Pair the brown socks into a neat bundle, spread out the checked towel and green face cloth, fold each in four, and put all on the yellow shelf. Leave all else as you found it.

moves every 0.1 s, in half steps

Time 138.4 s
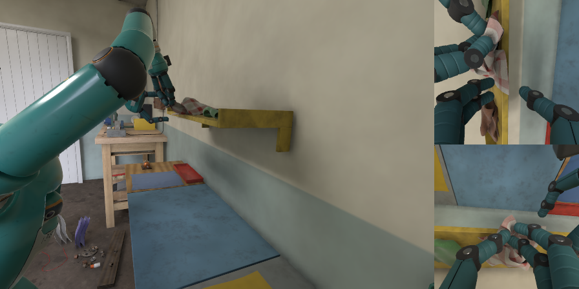C511 R465500425532591525444497583000t500497645i512519646m488508649e457490351 L458510445590533527468594491036t500527645i512474647m488474647e383497500

L526506506
L522504505
L518504503
L514504503
hold
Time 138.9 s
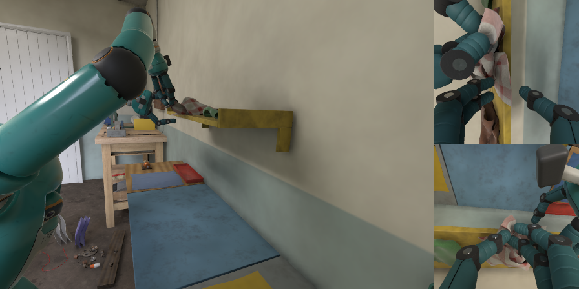C511 R465500425532591525444497583000t500497645i512519646m488508649e457490351 L464511446592531525470595492036t500527645i512474647m488474647e384500501

hold
hold
Lt500496500i500505500m500506500
hold
Lt500496500i500505500
Lt500496500i500505500m500506500
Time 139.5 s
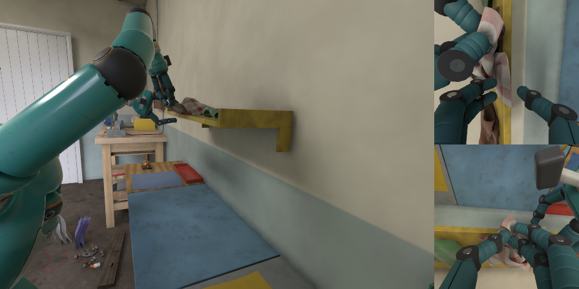C511 R465500425532591525444497583000t500497645i512519646m488508649e457490351 L464511446592531525470595492028t500524645i512478647m488479647e384500501

Lt500496500i500505500m500506500
Lt500496500i500505500m500506500
Lt500496501i500505500m500506500
Lt500496501i500505500m500506500
Lt500495500i500505500m500506500
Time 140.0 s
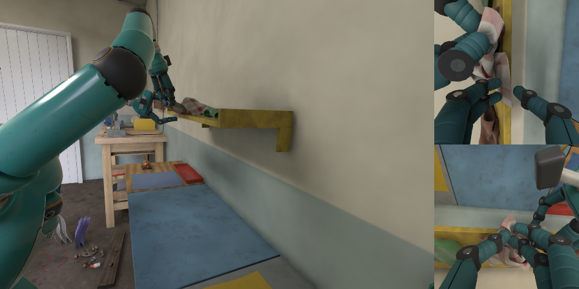C511 R465500425532591525444497583000t500497645i512519646m488508649e457490351 L464511446592531525470595492015t500518646i512485647m488487647e384500501

Lt500494500i500505500m500506500
Lt500494500i500506500m500506500
Lt500494500i500506500m500507499
Lt500494500i500506500m500508499
Lt500494500i500506500m500508499
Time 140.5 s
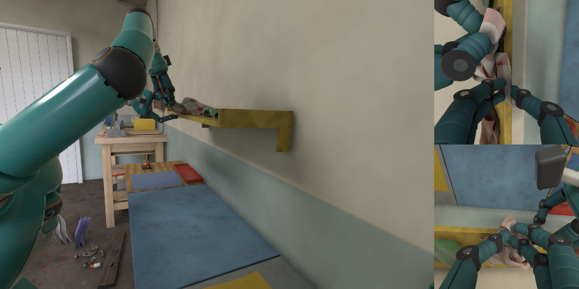C511 R464500425532591525444497583000t500497645i512519646m488508649e457490351 L464511446592531525470595492001t500510646i512492647m488492648e384500501

Lt500494499i500506499m500503498
Lt500493499i500507499
L504504502t500496498i500504498m500507497
Lt500491496i500508497m500511497
Lt500487493i500512494m500514495
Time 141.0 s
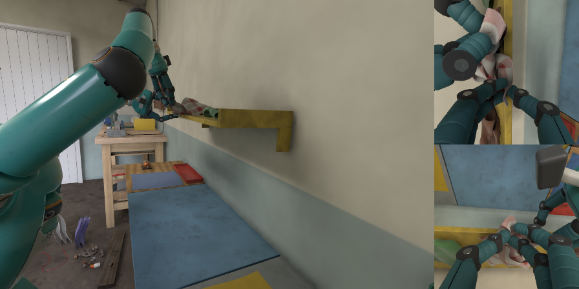C511 R464500425532591525444497583000t500497645i512519646m488508649e457490351 L464511446592531525470595492000t500508647i512494648m488493648e384500501

Lt500485492i500513494m500515494
hold
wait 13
L500506502
L494504502
L486502501
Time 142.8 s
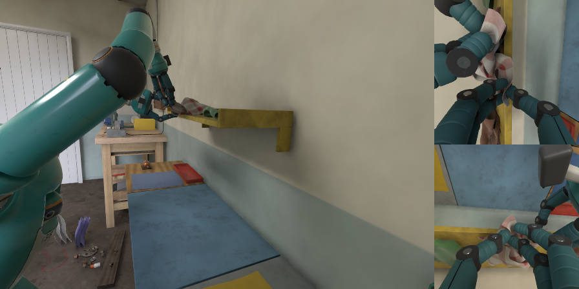C511 R465500425532591525444497583000t500497645i512519646m488508649e457490351 L463511446592531525470595492000t500507646i512494648m488496647e384499501

L474496498
L468492496
L472492496
L480494499
hold
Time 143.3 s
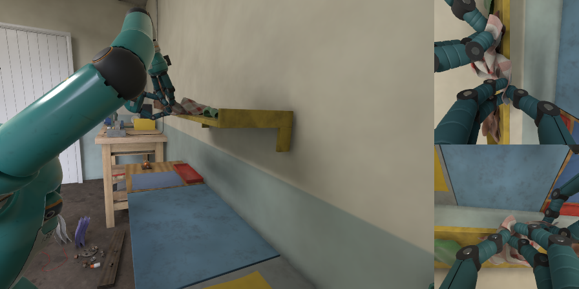C511 R465500425532591525444497583000t500497645i512519646m488508649e457490351 L456509446592531525470595492000t500507646i512494648m488496647e381498502

L498500500
R500500500
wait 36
R490502495498496500500 L488498499500500504500e488490499
R480506493496494498500 L474496500497498510500
R467508488494492496500 L458496501497496516500
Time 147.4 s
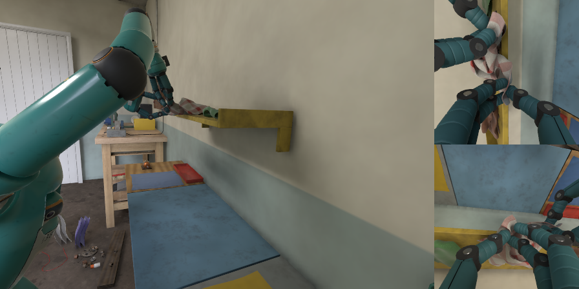C511 R463500424532591525442498582000t500497645i512519646m488508649e457490350 L454509445590534525467594491000t500507646i512494648m488496647e379496501

R455510483494488496500 L446496504497494522500
R453516481492486495500 L439498512496494526500
R457520483488484495500e499496492 L439502520494492526500
R461522485488482497500e496494494 L440508528494492526500
R463524487488482497500e495492492 L442510534494492526500
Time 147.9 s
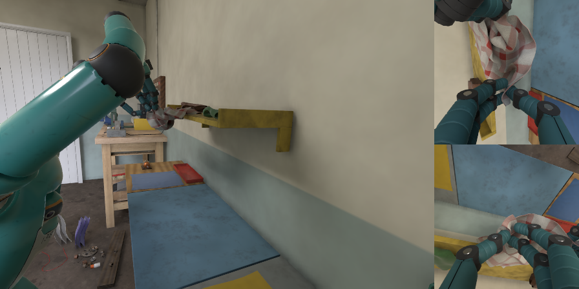C511 R451505420533592522432507573000t500497645i512519646m488508649e457489348 L438510450579554528448584485000t500507646i512494648m488496647e371493503

R467528488486482497500e493490489 L443514536494494526500
R467532488486482497500e496494494 L445518538494494526500
R473538488488482499500e506506498 L451524541492494526500
R479546491488484499500e512514501 L459532541490494525500
R484552493488484499500e512516503 L465540542488496527500
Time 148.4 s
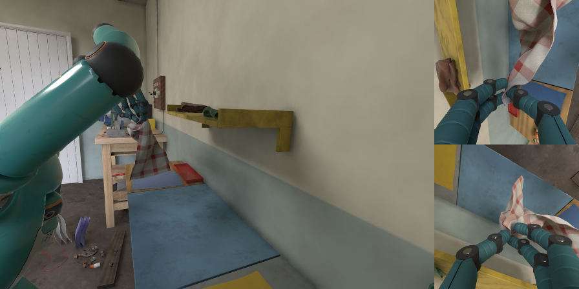C511 R443514416533593517421517560000t500497645i512519646m488508649e457489347 L423516460563573528431569476000t500507646i512494648m488496647e360498509

R484554495490484499500 L467544544486496527500
R490556497490484501500 L473548542486496527500
R496558498492484501500 L481552537488498525500
R504564500492486501500 L492558532488500525500
R508562503494488502500 L500560528490500523500
